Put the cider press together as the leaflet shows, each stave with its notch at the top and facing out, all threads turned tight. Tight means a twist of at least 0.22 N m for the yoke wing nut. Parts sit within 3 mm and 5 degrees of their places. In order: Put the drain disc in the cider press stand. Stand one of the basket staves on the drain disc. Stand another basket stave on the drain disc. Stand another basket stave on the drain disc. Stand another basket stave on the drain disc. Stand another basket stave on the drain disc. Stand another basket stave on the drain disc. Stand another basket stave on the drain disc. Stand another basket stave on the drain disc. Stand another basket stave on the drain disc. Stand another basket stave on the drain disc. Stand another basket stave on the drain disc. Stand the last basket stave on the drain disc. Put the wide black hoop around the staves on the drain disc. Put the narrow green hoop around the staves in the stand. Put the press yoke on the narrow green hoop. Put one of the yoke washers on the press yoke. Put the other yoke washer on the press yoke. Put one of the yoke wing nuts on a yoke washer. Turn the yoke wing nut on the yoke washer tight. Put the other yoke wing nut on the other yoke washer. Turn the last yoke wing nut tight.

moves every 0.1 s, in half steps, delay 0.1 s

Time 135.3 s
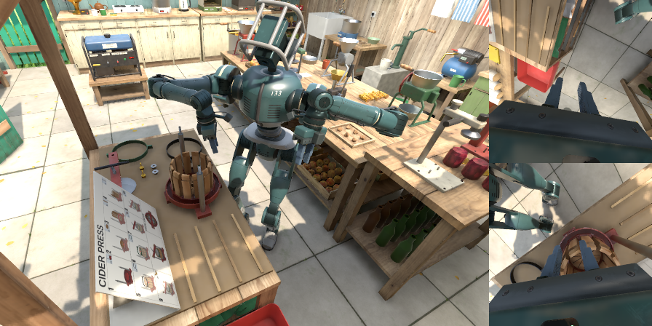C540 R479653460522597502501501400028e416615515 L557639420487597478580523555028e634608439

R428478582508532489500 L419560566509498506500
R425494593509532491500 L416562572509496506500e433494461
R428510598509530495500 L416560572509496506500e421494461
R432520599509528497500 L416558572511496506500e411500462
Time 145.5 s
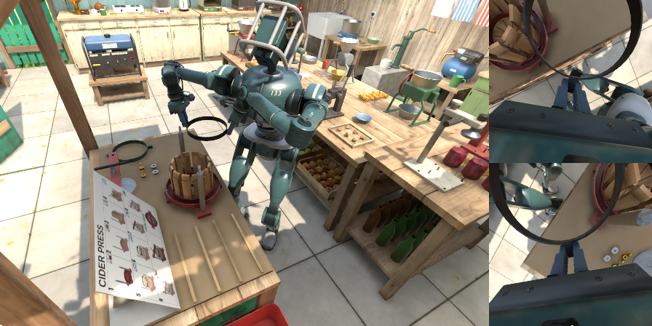C540 R446655503521598495480499402012e412621574 L498655493465593506519501598012e560612428

R535460408498476500500e475462377 L542458452500478500500
R526472401500476500500e485464378 L533470444500478500500
R516482395500476500500e496468382 L521480441500478500500
R504496395500478500500 L506494438500478500500
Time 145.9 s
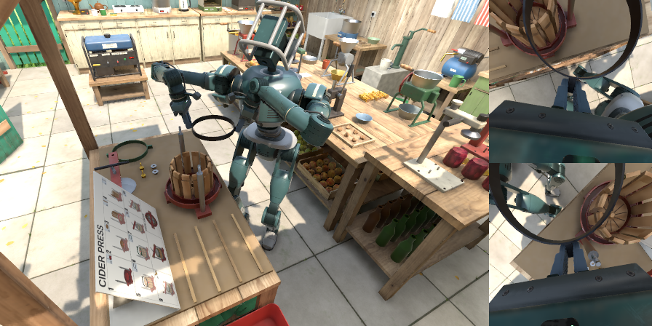C540 R452648482522598499498499400012e408614548 L505648482464593501502500600012e573609425

R490506397498478500500 L491504440500478500500
R475514399498478500500 L475512441500476500500
R463520401498476500500 L460518447500476500500
R451522409498476502500 L447522453500476500500
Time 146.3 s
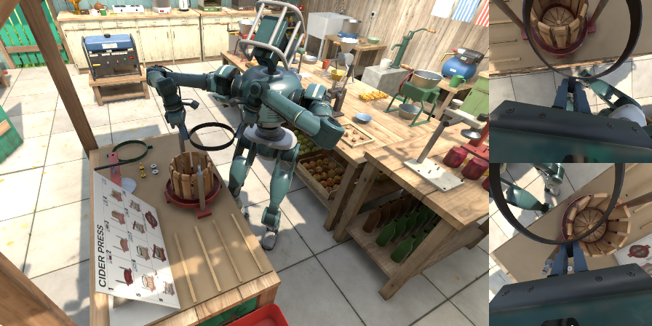C540 R449649463522597502514499401012e411613528 L501650470465594495487500599012e576612424

R444524418498476502500 L437524462498476500500
R444526430498478502500e521506445 L436526472498476500500
R447530441498480502500e522502451 L438528480500478500500
R457534455500482502500 L447532488500480500500e453510513
